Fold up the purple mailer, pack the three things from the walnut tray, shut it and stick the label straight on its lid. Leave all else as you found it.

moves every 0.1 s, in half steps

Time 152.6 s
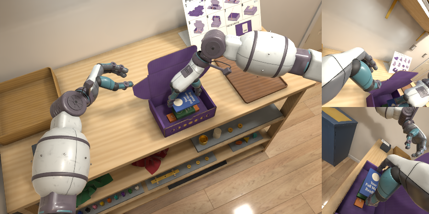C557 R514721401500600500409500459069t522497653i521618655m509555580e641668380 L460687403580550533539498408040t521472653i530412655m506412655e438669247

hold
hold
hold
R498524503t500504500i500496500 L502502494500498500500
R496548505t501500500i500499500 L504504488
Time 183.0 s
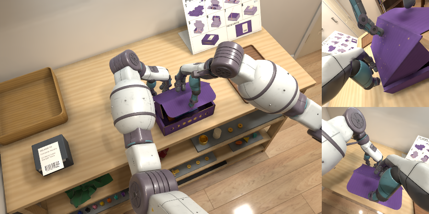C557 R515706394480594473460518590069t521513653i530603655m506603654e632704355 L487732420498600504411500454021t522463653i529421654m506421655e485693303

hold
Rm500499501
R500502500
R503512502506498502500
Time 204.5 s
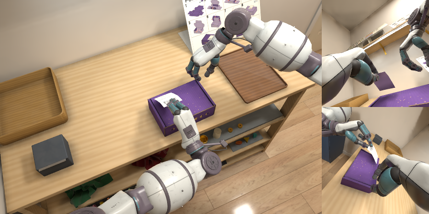C557 R534716425500600500404500471020t521538653i530577654m506579654e647681374 L505708389460531586528594480000t521451653i525434655m509445582e449675272

Rt502517495i500489497m500494498 L607504557e570540584
Rt500498500i500502500m500500501 L568500536500500500500e548524553
Rt499492502m500502501 L525498513
hold
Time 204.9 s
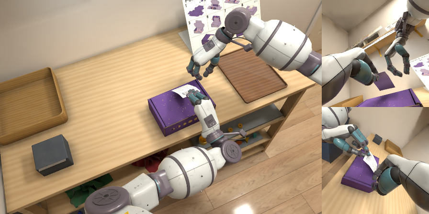C557 R535716425500600500404500471013t522542652i530575654m506577654e647680374 L520709397459531586528594480000t521450653i525433655m509445583e459681284

Ri500503501
hold
hold
R502500504
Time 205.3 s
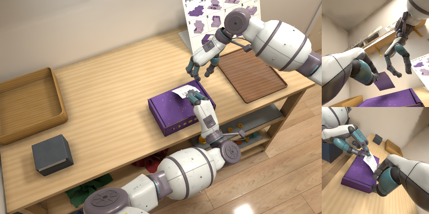C557 R534716424500600500404500471020t521538653i530578655m506578654e647680374 L519709397460531586528594480000t521450653i525433655m509445583e458681284

hold
R500500500
hold
hold
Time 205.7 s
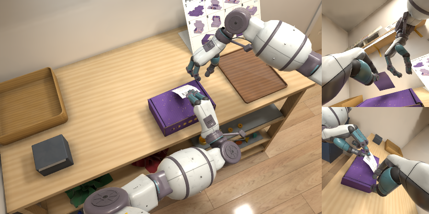C557 R534716425500600500404500471020t521538653i530578655m506578654e647680374 L519709397460531586528594480000t521450653i525433655m509445583e458681284

hold
L494516508500502500500
L488532513
L490538510500502500500
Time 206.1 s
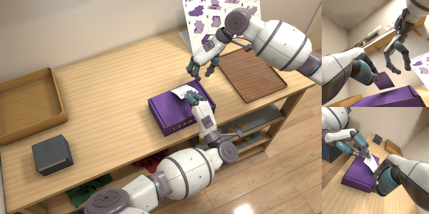C557 R535716425500600500404500471020t521538653i530578655m506578654e647680374 L518713398460531586528594480000t521450653i525433655m509445583e459681284

L499530502
L503526492e504508501
L505524486
L505524486
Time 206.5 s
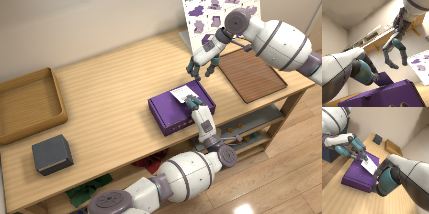C557 R535716425500600500404500471020t521538653i530578655m506578654e647681374 L518718397461531587528594479000t521450653i525433655m509445583e460684283

L507522488
L504514491
hold
L500500500
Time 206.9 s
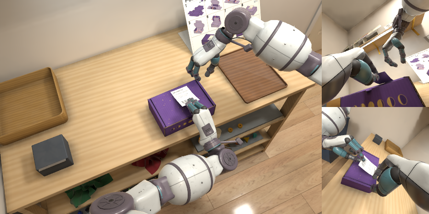C557 R535716425500600500404500471020t521538653i530578655m506578654e647681374 L519721395461531587528594479000t521450653i525433655m509445583e461686282

hold
R496500499
R470498490500498500500
R442496481500496500500
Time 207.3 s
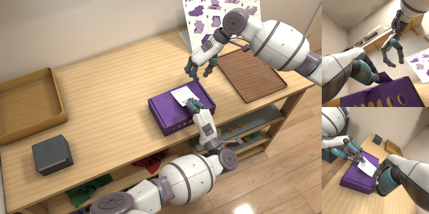C557 R531716424499600499405499470020t521538653i530578655m506578654e645681374 L519721395461531587528594479000t521450653i525433655m509445583e461686283

R423496476501494498500
R423498476e440486503
R426504475500496500500e444490501
R435514474502496501500
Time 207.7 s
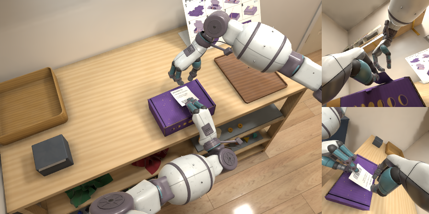C557 R515716419500600499406500467020t521538653i530578655m506578654e632678375 L519721395461531587528594480000t521450653i525433655m509445583e461685282

R460542473502494501500
R485554479
R502552487
R504538491500498500500
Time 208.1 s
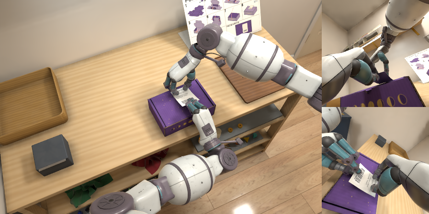C557 R512726415500600500407500465020t521538653i530578655m506578654e629683372 L519721395461531587528594479000t521450653i525433655m509445583e461686282

R502524497
R501524496
R501526496
R502528497
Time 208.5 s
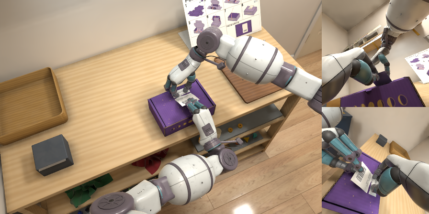C557 R512728414500600501407500464020t521537653i530578654m506578654e629684371 L519721395461531587528594480000t521450653i525433655m509445583e461686283

R502530497
Rt501500501 Lt502496499i501503499
Lt502495499i501504499m500500499
Lt501497499i500502499
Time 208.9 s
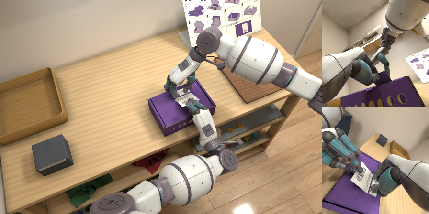C557 R512728414501600501407501464020t520538653i530578654m506578654e629684371 L519721395461531587528594479000t521450653i525433655m509445583e461686282

Rt502500501 Lm500501500
Ri500501500 Lm500500501
Rt503500501 Li500503500
Lt502496499i501504499
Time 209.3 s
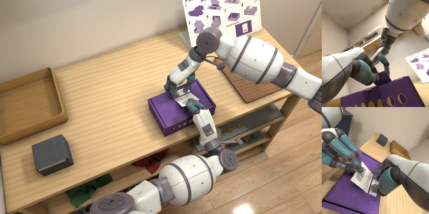C557 R512728414501600501407502464020t520538653i530578654m506578654e628684371 L519721395461531587528594479000t521451653i525433655m509445583e461686282

Ri501501501 L498500503t501496499m500500499
L495502506t500499499i500501499
R501528498t504499501 L496504509t500499500i500500499m500501500
R501514498i500501500 Lt500501500i500499500
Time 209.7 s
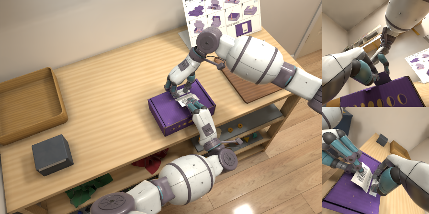C557 R512728414501600501407502464020t520538653i530578655m506578654e628684371 L519721396461531587528594480000t521451653i525433654m509446583e461686283

R503496500 Li500499500m500500501
R501478498 Lt500501500i500499500
R504464495t503499500 Lt500503500i499497500
R512470477t499500499i500499500 Lt500508500i499493500m500500502
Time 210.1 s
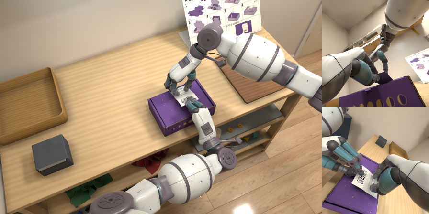C557 R513723413500600501407501464021t524537654i530579655m506578654e630683372 L518721396461531587528594480000t521453653i525431654m509445584e461686283

R521492458499500502500t498500499 Lt500514500i498490500m500500503
R515514466 Lt501515500i499491500
R507524488t498500500 Lt500513500m500500503
R498528499 Lt500508500m500500503
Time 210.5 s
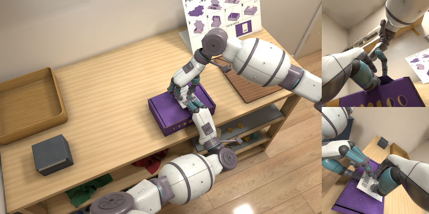C557 R515725408500600500407500464020t522537653i530578655m506578654e635686370 L519721396461531587528594480012t521466652i523421654m509445587e461686283

R497530500
R499528502 Li500499501m500500503
R502526501 Lm500500503
R502526501 Lt500505501
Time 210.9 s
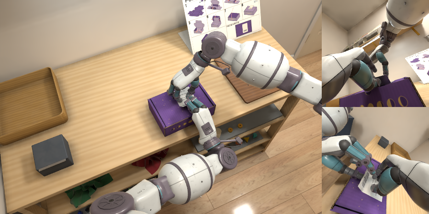C557 R515728408499600500407500464020t521538653i530578655m506578654e634687369 L519720396461531587528594480014t522467652i523419655m509446591e461685283

Lm500500502
Lt500504501
Ri500501500 Lt499504501m500500501
Lt499504502
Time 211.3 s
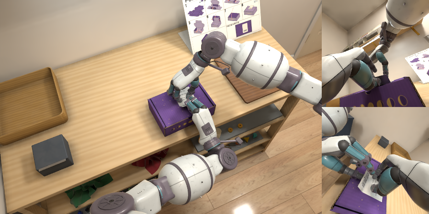C557 R515728408500600500407500464020t521537653i530578654m506578654e634687369 L519721396461531587528594479012t522465653i523420655m509446592e461686283

Rt500501500
hold
hold
hold
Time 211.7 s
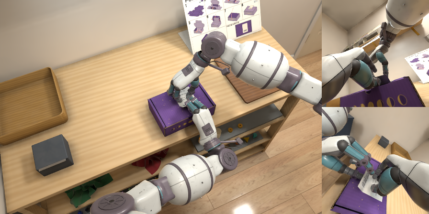C557 R515728408500600500407500464020t521538653i530578654m506578654e634687369 L519721396461531587528594479012t521465654i523420655m509446593e461686283

Rt501500500 L500504497
L504502491t499504500
L506502485e500498497
L510502480t499501499
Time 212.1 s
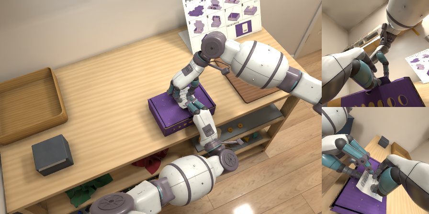C557 R515728408500600500407500464020t522537653i530578654m506578654e634687369 L519721394461531587528594480015t522468654i523420655m509446593e461686282

L512500477t499500499
Rt499505499i499498499m500499499 L513500475t499498499
Rt498509498i499495499m500497499 L513500475t500498499
Rt497512497i499493498m500496499 L513500475t500496498
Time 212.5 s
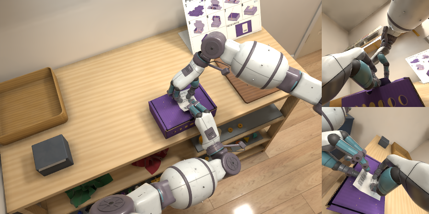C557 R515728407500600499407500464013t525542652i530575653m506576653e634687369 L521720391460531587528594480015t521469654i523420655m509446593e461686281

Rt497512496i500493498 L512500481t500495498
Rt498507498i500496499
Rt498501500i500500501m500501501 Lt500495498
Rt499495502i500503502m500503502 L502500494t500494498
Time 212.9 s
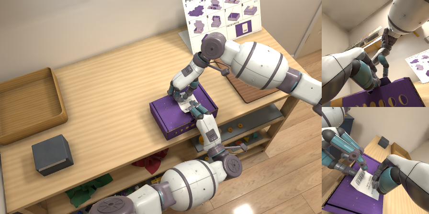C557 R515729407499600499407499464000t523551649i530570652m506573652e634688369 L522720389460531587528594480014t521468653i523420655m509446593e461687280

Rt499493503i500504502m500504502
Rt499492503i500505502 Lt501493498
Rt499491503i500506502
R502522504t499490503m500504502 Lt501495499
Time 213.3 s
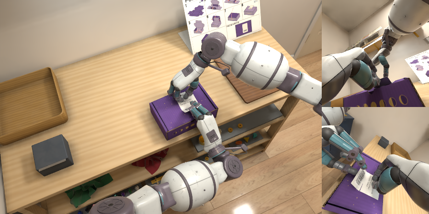C557 R515729407499600500407499464002t523550650i530571653m506574653e634688369 L522720388461531587528594480008t522461652i523420655m509446593e461687280

R502526504 Lt500501501
R501528506t498490503i500506502 Lt500503502
R502532507t498490503
R502534507t498489503
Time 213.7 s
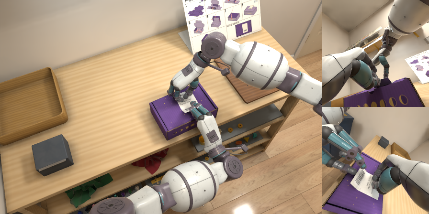C557 R515729408499600500407499464003t523550650i530571653m506574653e633687369 L522720388461531587528594480011t521464653i523420655m509446593e460687280

hold
L500504503
L502502497e499508492
Ri500507502 L503502492e500516483
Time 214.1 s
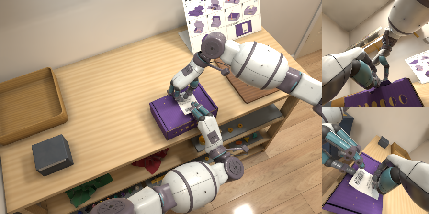C557 R515729408499600500407499464003t523549650i530571653m506574653e633688369 L523720387461531587528594479011t522464654i523420655m509446593e461687279

L503502492e501518478
L502502494e502514484
L503502492
L504504495
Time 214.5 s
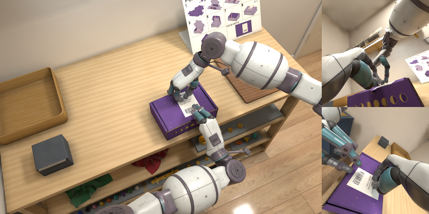C557 R515729408499600500407499464003t523549650i530571653m506574653e633688369 L524720384461531587528594479011t522464654i523420655m509446593e461690276

hold
hold
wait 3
L497504508
L496506509
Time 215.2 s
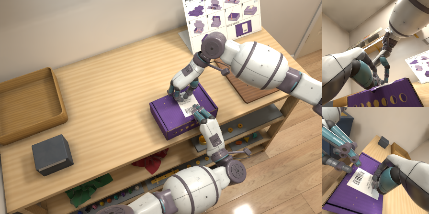C557 R515729408499600500407499464003t523549650i530571653m506574653e633688369 L524720385461531587528594480011t522464654i523420655m509446593e461690276

hold
hold
hold
R502518504e506498502 L512492474493502500500t500501500i500499500
R502502504 L520480443484502501500i500500499
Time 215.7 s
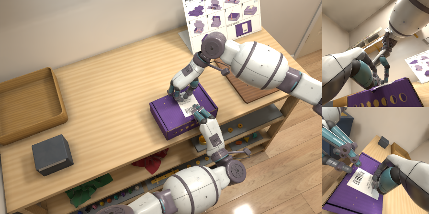C557 R515729408499600500407499464003t523549650i530571653m506574653e634687369 L524720385461531587528594479011t522464654i523420655m509446593e460690275

R502486504 L509472427480502500500t500504500i499496500e464478461
R505476496 L489472424482502501500t500501500i499500500e456466452
R514476471t500497500 L469472425482502501500t500503500i499496500e449456442
R527492443m500501500 L456476428482502501500t500501500i500499500e444450434
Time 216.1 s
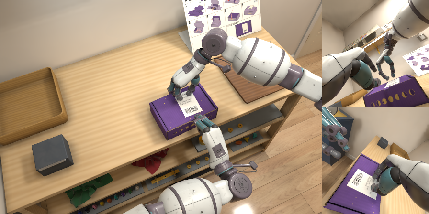C557 R516724407500600500407500464018t521539653i530578655m506577654e636686370 L524714368462543582527590465015t521467654i523418655m509446593e452684265

R535506426t500499500 L451478431482504501500t500504500i500496500e444448428
R534506431 L452476434482504501500t500501500i500499500e446444425
R522518457 L449478435480502500500t500503500i499497500e451440421
R508526483 L452478440483502500500t500506500i499494500e459440425
